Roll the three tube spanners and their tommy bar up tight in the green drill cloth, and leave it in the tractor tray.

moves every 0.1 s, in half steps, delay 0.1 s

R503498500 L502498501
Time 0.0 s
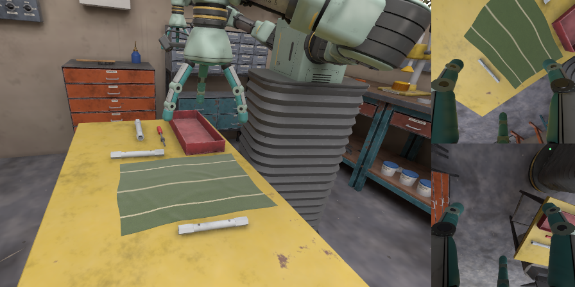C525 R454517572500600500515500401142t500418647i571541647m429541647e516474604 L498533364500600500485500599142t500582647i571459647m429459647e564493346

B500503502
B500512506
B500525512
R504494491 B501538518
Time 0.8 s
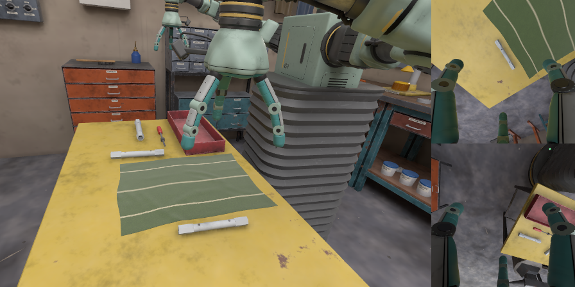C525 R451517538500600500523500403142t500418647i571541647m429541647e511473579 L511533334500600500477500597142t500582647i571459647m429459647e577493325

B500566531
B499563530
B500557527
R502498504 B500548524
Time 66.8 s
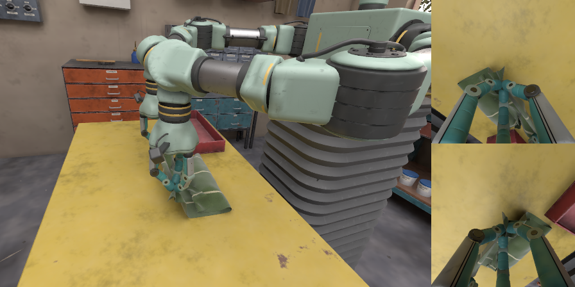C525 R469571400499600499594501535003t500497646i509507646m488507643e488498467 L487571353499600500406499465002t500506646i507494646m490496644e547509316

R612502542 L609502539
R606520540 L604520536
R594538536 L592540532e528544481
R580552532 L578554528e525554488
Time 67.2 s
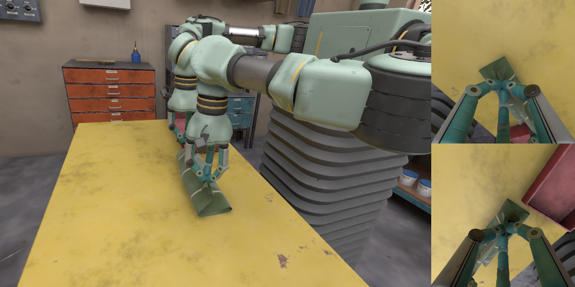C525 R486570406499600499594501535003t500497646i509507646m488507643e488498476 L504570359499600500406499465002t500506646i507494646m490496644e553510309

R568562525 L564562523
R560564522 L554562521
R556554522 L552554519
R557540523 L554540521
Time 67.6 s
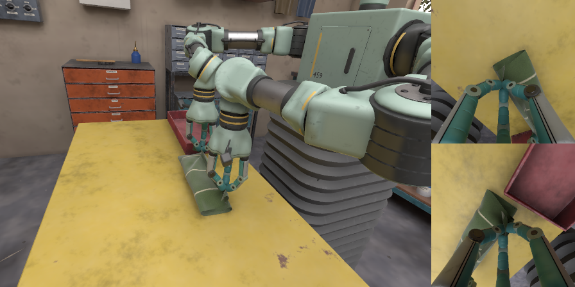C525 R497579411500600500594501535003t500497646i509507646m488507643e489504479 L514579363500600500406500465002t500506646i507494646m490496644e557518307

R557526523 L557526520
R556516522 L552514519
R540508516 L540508513
hold
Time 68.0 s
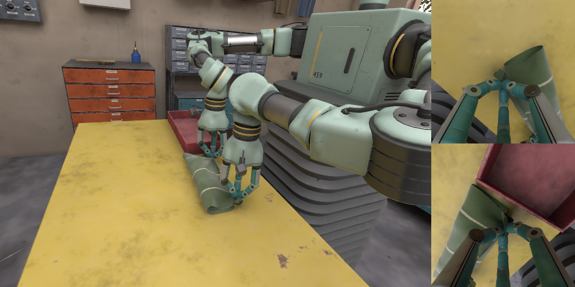C525 R506585414500600500594500535003t500497646i509507646m488507643e489509480 L523585366500600500406500465002t500506646i507494646m490496644e560523307

R509500504
hold
hold
hold
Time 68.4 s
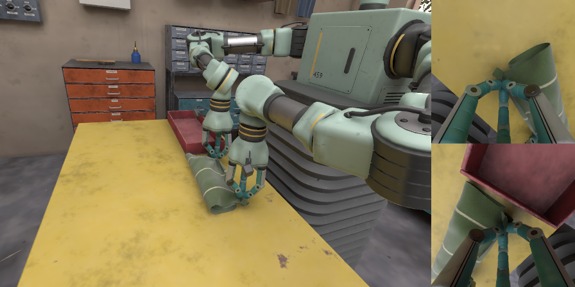C525 R508585415500600500594500535003t500497646i509507646m488507643e489509481 L525585367500600500406500465002t500506646i507494646m490496644e560524307

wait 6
R505500503t500515491i481487487m511494494 L504498501t500485491i481513487m515507491
R508500503t500504496i491492493m504498498 L508500503t500495495i491508492m507503495
R509502504t500484500i507502499m492504502 L510500502t500513500i509497499m492494501
R513500506t500478500i518508500m485509503 L512500504t500524500i520491500m483489502
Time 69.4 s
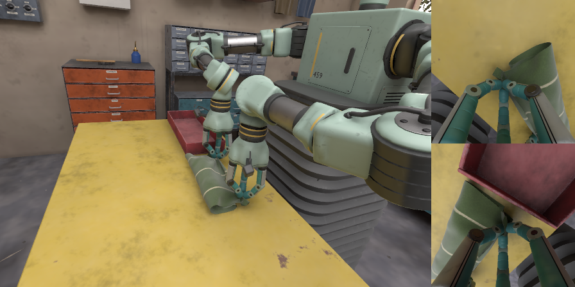C525 R509585415500600500594500535004t500495646i509507646m488507643e489510481 L526586367500600500406500465002t500507646i507494646m490496644e560524307

R523494509t500473501i520511502m484510504 L520496507t500523501i522488501m481488503
R531484512t500483501i514508502 L528488512t500515501i515492502m488492502
R529456511t500492500m496503501 L531466512m495497501
R519428501 L526442508
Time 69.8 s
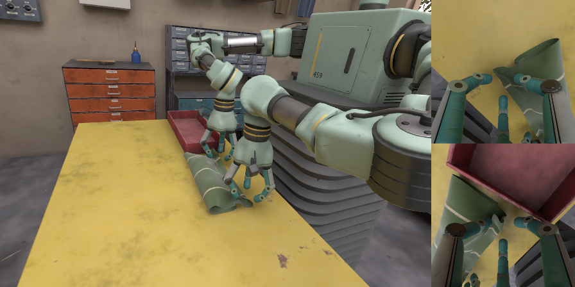C525 R512585417500600500594500535047t500468647i527516647m473516647e489510481 L529585368500600500406500465046t500531647i527484646m473484646e561524306

R501416474 L517420493
R487422442 L514414473
R476448408 L524428444
R473474384 L539450420
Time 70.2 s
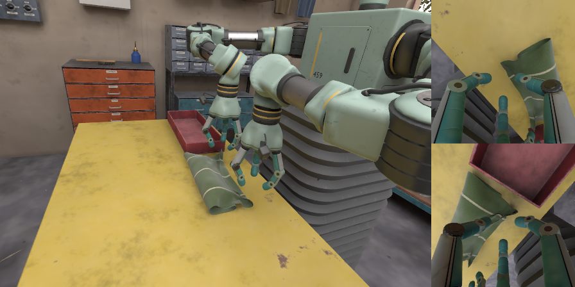C525 R512573412500600500594500535048t500468646i528516647m473516647e488503479 L531574367500600500406500465048t500532647i528484647m472484647e561518304

R473490371 L550470403
R475498375 L556480398
R481498409 L558484396
L555486404
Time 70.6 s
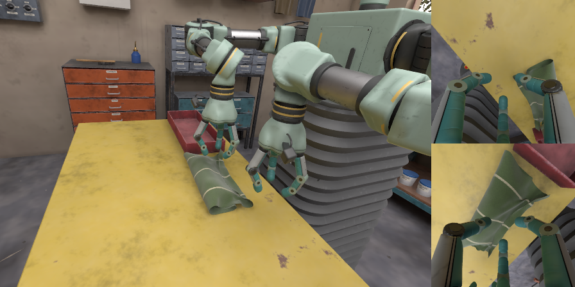C525 R507571392500600500594500535048t500468646i528516647m473516647e489501461 L539569352500600500406500465048t500532647i528484647m472484647e574512294

L541490431
R500498500 L522492464
hold
hold
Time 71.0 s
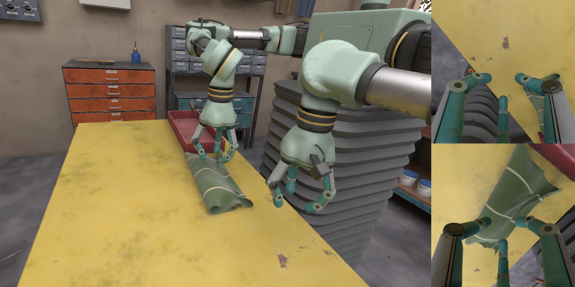C525 R507571388500600500594500535048t500468646i528516647m473516647e490501456 L545567341500600500406500465048t500532647i528484647m472484647e589509287

hold
hold
Rt500492500i508504500m492504500
Rt500483500i515509500m485508500
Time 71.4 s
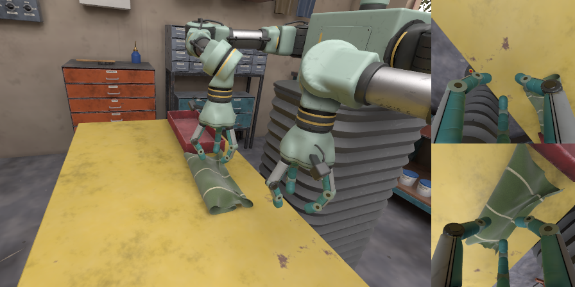C525 R506571388500600500594500535048t500467646i528516647m472516647e490501456 L545567341500600500406500465048t500532647i528484647m472484647e589509287

Rt500476500i521512500m479512500
Rt500476500i521513500m478512500
hold
hold
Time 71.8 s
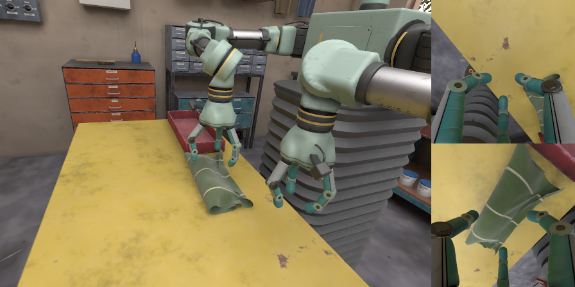C525 R507571388500600500594500535101t500441647i550529647m450529647e490501456 L545567341500600500406500465048t500532647i528484647m472484647e589509287

hold
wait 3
R500512503
R499536502501500498500
R499558502502500497500
